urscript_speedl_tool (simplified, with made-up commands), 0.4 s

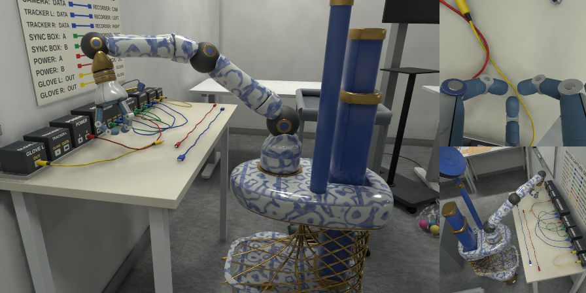R -281 284 881, 25 95 -17, -10 -14 -98, 15, tips 0 -16 133, 13 8 133, -14 8 132. Base. Camera 1156, 0 35 94, 100 -1 0

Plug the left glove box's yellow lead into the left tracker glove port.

speedl(in_tool([0.022, -0.041, 0.002, 0.22, 0.02, -0.69]), a=5)
rq_move(227)
set_thumb([0.000, 0.000, 0.000])
set_index([0.000, 0.000, 0.000])
set_middle([0.000, 0.000, 0.000])
set_base([0.000, 0.000, 0.000])
